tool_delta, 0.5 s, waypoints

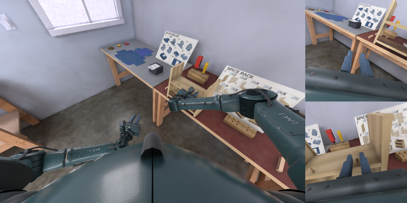R 269 448 474, 74 18 65, 66 1 -75, 20. L -102 552 356, 24 19 95, 97 0 -25, 20. Base. Head 0 49. Camera 1431, 0 75 66, 100 0 0

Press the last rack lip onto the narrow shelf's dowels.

R617505516492498511530 L500500500 B500500500 E500500
